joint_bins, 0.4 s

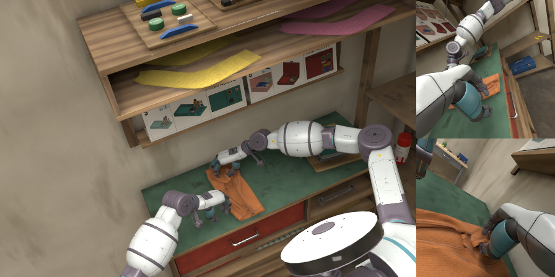R joints 135 37 -108 83 -53 28 139, 904 -38 878, 20 23 -95, 41 86 29, 23, tips 21 36 153, 30 81 155, 6 80 154. L joints 107 54 -63 114 99 -59 -20, 684 86 918, 6 -18 -98, -26 95 -19, 28, tips 21 -34 153, 30 -82 154, 6 -82 154. Torso joints 285. Base. Camera -249 397 2185, 71 -24 -66, -43 -89 -14

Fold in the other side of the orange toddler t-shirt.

129 128 128 128 128 128 128 47 128 128 128 128 127 128 128 128 128 128 128 128 128 128 128 128 60 128 128 128 128 128 128 128 128 128 128 128 128 128
